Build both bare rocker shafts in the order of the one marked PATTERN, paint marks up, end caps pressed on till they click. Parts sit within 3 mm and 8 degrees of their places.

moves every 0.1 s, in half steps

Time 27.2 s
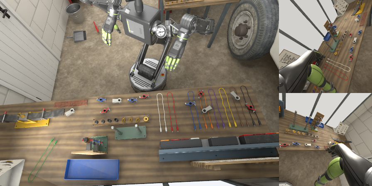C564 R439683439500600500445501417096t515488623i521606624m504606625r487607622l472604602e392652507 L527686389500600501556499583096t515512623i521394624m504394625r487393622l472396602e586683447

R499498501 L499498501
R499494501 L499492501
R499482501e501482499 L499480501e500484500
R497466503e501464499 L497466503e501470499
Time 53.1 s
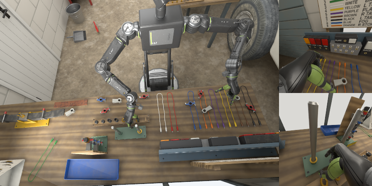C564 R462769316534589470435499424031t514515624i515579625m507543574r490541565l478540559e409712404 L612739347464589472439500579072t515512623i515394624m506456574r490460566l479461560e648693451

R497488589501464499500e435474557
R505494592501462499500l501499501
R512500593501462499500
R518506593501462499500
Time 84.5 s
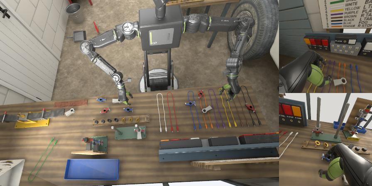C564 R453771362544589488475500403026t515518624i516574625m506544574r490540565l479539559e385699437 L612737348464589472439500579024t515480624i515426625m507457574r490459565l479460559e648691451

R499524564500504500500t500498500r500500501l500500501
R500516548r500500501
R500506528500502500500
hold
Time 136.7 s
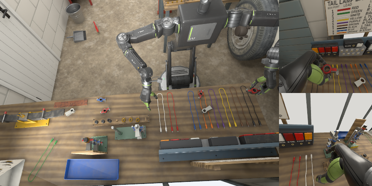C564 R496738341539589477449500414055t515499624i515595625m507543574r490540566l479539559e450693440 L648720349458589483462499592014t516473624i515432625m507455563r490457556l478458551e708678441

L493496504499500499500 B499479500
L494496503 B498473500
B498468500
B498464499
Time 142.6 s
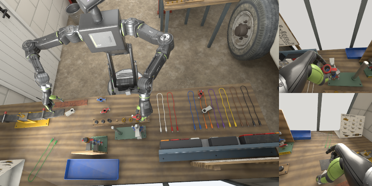C564 R325738343539589477448500414055t515499624i515595625m507543574r490540566l479539559e280693443 L474719313458589482461500592014t516473624i515433625m507455563r490457556l478458551e520676415

L481510448500492500500
L480516449500494500500
L486514466500496500500e463504472
L494512486
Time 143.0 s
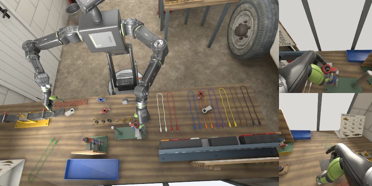C564 R325738342539589477448500414055t515499624i515595625m507543574r490540566l479539559e280693442 L469723303459589481457500590014t516473624i515432625m507455563r490457556l478458551e511677407

L500506500
L504508504
L503510503
L501516501
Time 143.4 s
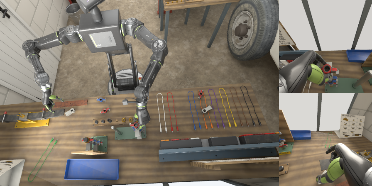C564 R325738343539589477448500414055t515499624i515595625m507543574r490540566l479539559e280693443 L470726303459589481457500590014t516473624i515433625m507455563r490457556l478458551e510678406

L500520503
L500532503
L501542504t501487497i501513497
L501530504t500496499i500504499
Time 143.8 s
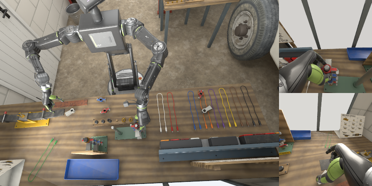C564 R325738343539589477448500414055t515499624i515595625m507543574r490540566l479539559e280693443 L469734304459589481457500590015t516473624i515432625m507455563r490457556l478458551e511682406

L503512503t500501500i500499500
Lt500503500i501497500
Lt500505500i501495500
L501500501t499507500i500494500m500501505r500502503l501502504
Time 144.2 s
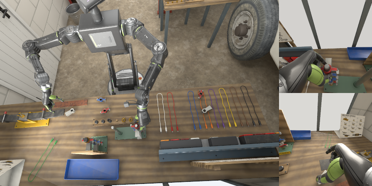C564 R325738343539589477448500414055t515499624i515595625m507543574r490540566l479539559e280693443 L470734303459589480457500590021t516478624i516428625m507455563r490457556l478458551e511682406

Lt499505500m500502507r500501503l500501503
L500496503t499505500i499495500m500502507r500502506l501502506
L504486504t500504500m500500506l500501503
L511474508t500503500l500500503
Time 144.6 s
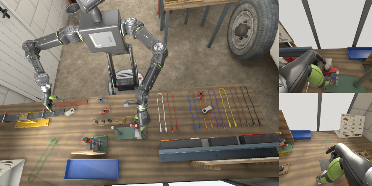C564 R325738343539589477448500414055t515499624i515595625m507543574r490540566l479539559e280693443 L470733304459589481457500590029t515484624i515422625m507457572r490459562l478461557e511682406

L524466515i500499500m500499503r500500502l500500502
L538464524500498500500t500501500i500498500r500500502e526480522
L546476539500488500500t500501500r500500502
L541492555500478500500r500500502l501500501
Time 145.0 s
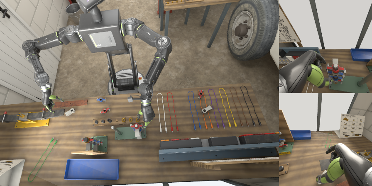C564 R325738343539589477448500414055t515499624i515595625m507543574r490540566l479539559e280693443 L478727310461589478451500587032t515485624i515421625m507456574r490459565l478461558e517678411

L526526565500474500500l501500501
L508556566501474501500
L492576557501476501500
L481584543500478500500e497528492
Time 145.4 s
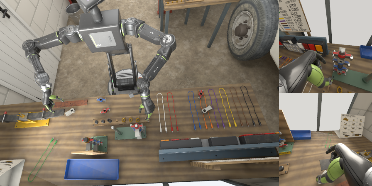C564 R325738343539589477448500414055t515499624i515595625m507543574r490540566l479539559e280693442 L479740322465589470435500576032t515485624i515420625m507456574r490459566l479461559e524681417

L472586531500480500500e486532480
L468588527501482501500e476538471
L466588520501484501500e471542469
Re503504497 L465584516500486500500e466544466
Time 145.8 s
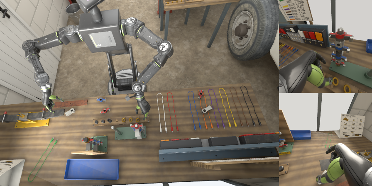C564 R325738343539589477448500414055t515499624i515595625m507543574r490540566l479539559e280693442 L472760327469589466426500567032t515485624i515420625m507456574r490459566l479461559e520688412

L466580512501488499500e460546466
L469568506500490500500e463540472
L476554504500492500500
L484536504500494500500
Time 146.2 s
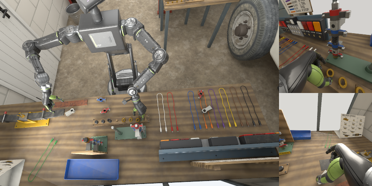C564 R325738343539589477448500414055t515499624i515595625m507543574r490540566l479539559e280693443 L466774328472589464421500562032t515485624i515420625m507456574r490459566l479461559e512697406

L492518503500496500500
L500504503
hold
hold
L475506514
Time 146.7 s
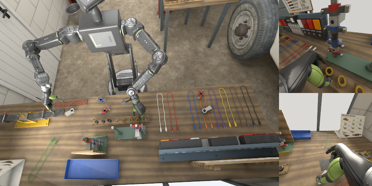C564 R325738343539589477448500414055t515499624i515595625m507543574r490540566l479539559e280693443 L465776328473589464421500561032t515485624i515420625m507456574r490459566l479461559e511699406

L454516524
L465524519
L490526507e484514493
L501518501
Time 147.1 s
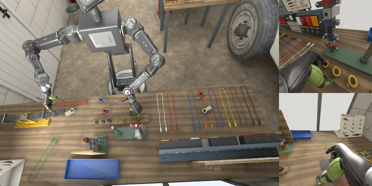C564 R325738343539589477448500414055t515499624i515595625m507543574r490540566l479539559e280693443 L458780331473589464421500561032t515485624i515420625m507456574r490459566l479461559e507703404

L507510501
L509504503
L509498503
L511498503
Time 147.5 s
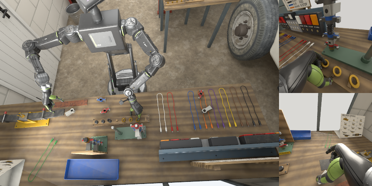C564 R325738343539589477448500414055t515499624i515595625m507543574r490540566l479539559e280693442 L459782331473589464421500561031t515485624i515422625m507456574r490459566l479461559e507704404

L514498503
L514500503
L509498503i500498500
L504490501
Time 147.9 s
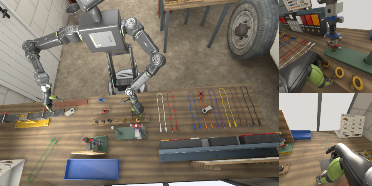C564 R325738343539589477448500414055t515499624i515595625m507543574r490540566l479539559e280693442 L461782331473589464421500561032t515485624i515421625m507456574r490459566l479461559e508703405

L504482499
L521476487
L538476478i500501500
L531484483e510484504
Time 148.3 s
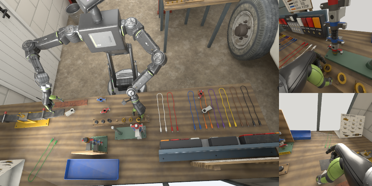C564 R325738343539589477448500414055t515499624i515595625m507543574r490540566l479539559e280693442 L465778328473589464420500561032t515485624i515420625m507456574r490459566l479461559e511701406

hold
hold
hold
L500508497t500496500i500504500
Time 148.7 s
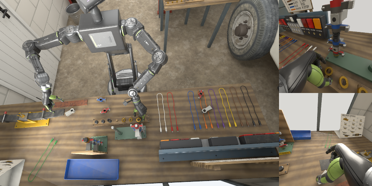C564 R325738343539589477448500414055t515499624i515595625m507543574r490540566l479539559e280693443 L467777328473589464421500561032t515485624i515421625m507456574r490459566l479461559e511700406

L501520493
L500524494
L500524500t500496500i500504500
L500516503i500505500
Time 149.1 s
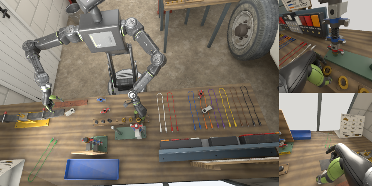C564 R325738343539589477448500414055t515499624i515595625m507543574r490540566l479539559e280693443 L466782326473589464421500561026t515481624i515425625m507456574r490459566l479461559e509703405

L503508503t500496500i500505500
Lt500496500i500505500
Lt500496500i500505500
Lt500496500i500505500
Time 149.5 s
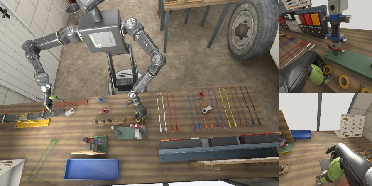C564 R325738343539589477448500414055t515499624i515595625m507543574r490540566l479539559e280693443 L467784326473589464421500561019t515477624i515431626m507456574r490459566l479461559e509704405

Lt500499500i500502500
L501496501t500495499i501506499m500500499r500500499l500500499
L501484501t500490498i501510497m500500497r500500497l500500497
L501466501
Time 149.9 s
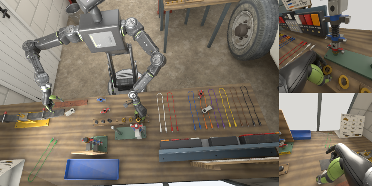C564 R325738343539589477448500414055t515499624i515595625m507543574r490540566l479539559e280693443 L467783326473589464421500561017t515476624i515432626m507456573r490459564l479461558e509704405

L503442503t501489497i501511497m500500497r500500497e510466501
L503424503i501510498m500500497r500500497l501499498e517452506
L504406499m500500497l501499498e517448508
Re500496497 L507400496t500489498m500500497r500500497l501499498e517448508
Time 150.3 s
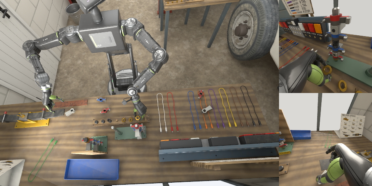C564 R325738343539589477448500414055t515499624i515595625m507543574r490540566l479539559e280693443 L467767326473589464421500561016t515475624i515433625m507456569r490459561l479460555e513695407

L506392486499500501500m500500497l500500498e511444508
L507402484m500500497r500499497l500500498e507456507
L507392473e497450503
L507400467m500500497r500499498l500499498e489454497
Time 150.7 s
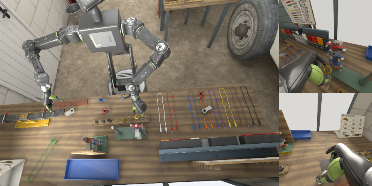C564 R325738343539589477448500414055t515499624i515595625m507543574r490540566l479539559e280693443 L468744322472589464420500561016t515475624i515433625m507456565r490459558l479460553e514683408

L507412462e484468493
L508420458e479474487
L508442463m500499499r500499499l500499499e479482487
L505460474e482486490
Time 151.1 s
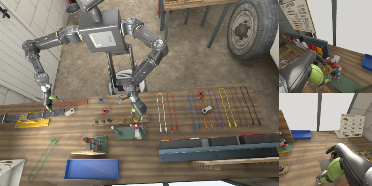C564 R325738343539589477448500414055t515499624i515595625m507543574r490540566l479539559e280693442 L469728313472589464421500561016t515475624i515433625m507456563r490458557l478459551e510677406

L504478487
hold
hold
hold
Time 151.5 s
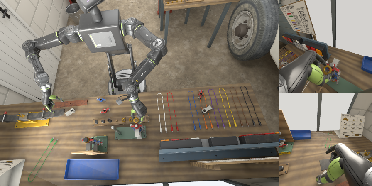C564 R325738343539589477448500414055t515499624i515595625m507543574r490540566l479539559e280693443 L470725311472589464421500561017t515475624i515433625m507455563r490457556l478458551e509676406

hold
hold
L501498482
L501498465
L500502466
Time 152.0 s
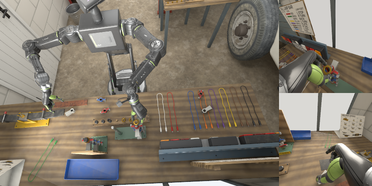C564 R325738343539589477448500414055t515499624i515595625m507543574r490540566l479539559e280693443 L470725307472589464421500561017t515475624i515433625m507455563r490457556l478458551e506677404

L501504476
L501504490
L503506500
L503506503
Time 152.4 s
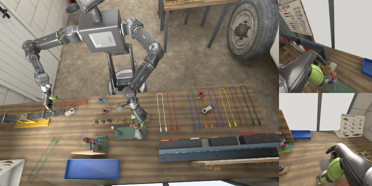C564 R325738343539589477448500414055t515499624i515595625m507543574r490540566l479539559e280693443 L469727303472589464421500561017t515475624i515433625m507455563r490457556l478458551e504678402

L503504503
hold
hold
L500498503
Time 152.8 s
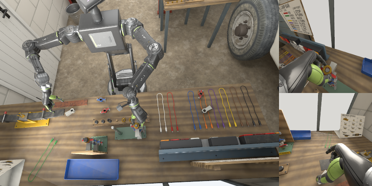C564 R325738343539589477448500414055t515499624i515595625m507543574r490540566l479539559e280693443 L470728303472589464421500561017t515475624i515433625m507455563r490457556l478458551e504679402

hold
hold
hold
L501500504
L501502504
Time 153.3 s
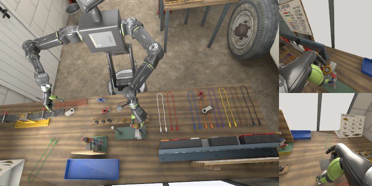C564 R325738343539589477448500414055t515499624i515595625m507543574r490540566l479539559e280693443 L469728303472589464421500561017t515475624i515433625m507455563r490457556l478458551e504679402

L503504503
L503506503
L503508503t500492499i501508498
L503508503t500497500i500503500
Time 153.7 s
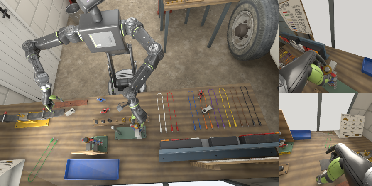C564 R325738343539589477448500414055t515499624i515595625m507543574r490540566l479539559e280693443 L469730303472589464421500561017t515476624i515433625m507455563r490457556l478458551e504680402

Lt500501500i500499500
Lt500503500i500497500
Lt500505500i500495500
Lt500506500i500493500m500501505r500500503l500502504
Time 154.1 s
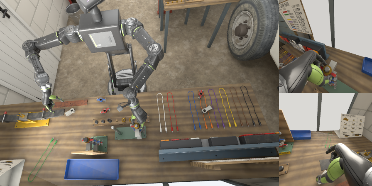C564 R325738343539589477448500414055t515499624i515595625m507543574r490540566l479539559e280693443 L469730303472589464421500561023t515480625i514428626m507455563r490458556l478458551e504680402

Lt500503500m500501506r500501504l500501503
Li500498500m500500506r500502507l501502506
Lm499500506r500501504l500500503
L503488506m499500505r499500504l500500503
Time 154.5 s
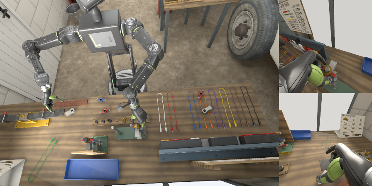C564 R325738343539589477448500414055t515499624i515595625m507543574r490540566l479539559e280693443 L469730303472589464421500561027t515482625i514425626m506456571r490459563l478460556e504680402

L509476511m500500504r500500502l500500502
L519466524m500500502r500501503e521476518
L522464538t500501500i500499500r500500502
L506472557500508500500r500500501l501500501
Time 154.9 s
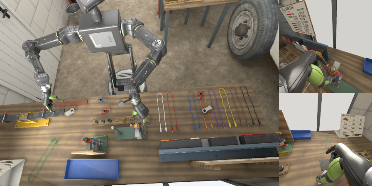C564 R325738343539589477448500414055t515499624i515595625m507543574r490540566l479539559e280693443 L472724309472589464421500561027t515482625i515424626m506456574r490460566l478460558e509676405

L482488569501516499500
L450510563501522499500l500501501
L421532549501524499500l500501501e496504496
L406546536503524497500
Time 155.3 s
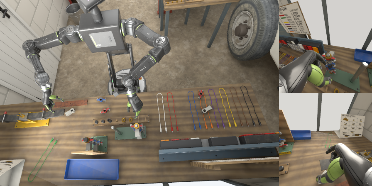C564 R325738343539589477448500414055t515499624i515595625m507543574r490540566l479539559e280693443 L460728322468590469432501573028t515483625i515424626m506456574r490459566l478461560e514675409

L403550528503524497500
L404552521501524499500
L404552518501524499500e456524468
L405552514501524499500e445520465
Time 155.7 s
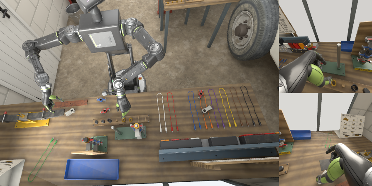C564 R325738343539589477448500414055t515499624i515595625m507543574r490540566l479539559e280693442 L438740326465591477446501584028t515483625i515424626m506456574r490459566l479461560e505680402

L407554509501524499500e445526468
L407556506501524499500e440532469
L407556504499524499500e433534471
L408556502499524499500e430540474
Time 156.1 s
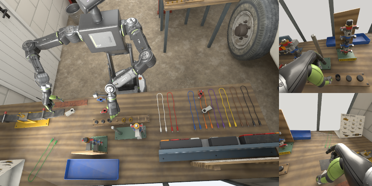C564 R325738343539589477448500414055t515499624i515595625m507543574r490540566l479539559e280693442 L416753327463592484463501593028t515483625i515424626m506456574r490459566l479461560e492686396

L409554501501526499500e429538478
L409556498501526499500e422540482
L409560498500526497500e419544488
L415554495499526499500e422546494
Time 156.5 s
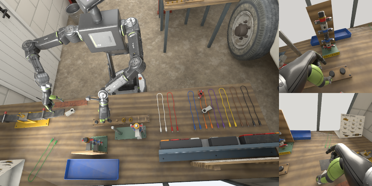C564 R325738343539589477448500414055t515499624i515595625m507543574r490540566l479539559e280693442 L396766327462592493483500598028t515483625i515424626m506456574r490459566l479461560e475695392

L424550495499524499500e425544499
L441538495500518500500e439544505
L459524496500512500500e456542507
L483512497
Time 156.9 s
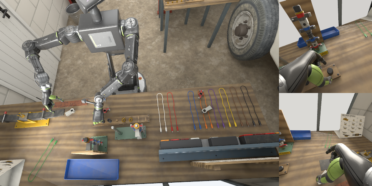C564 R325738343539589477448500414055t515499624i515595625m507543574r490540566l479539559e280693442 L383774326463593499495499600028t515483625i515424626m506456574r490459566l479461560e462704392

L497502500499502501500
hold
hold
L497516497t500499500i500502500e483524506
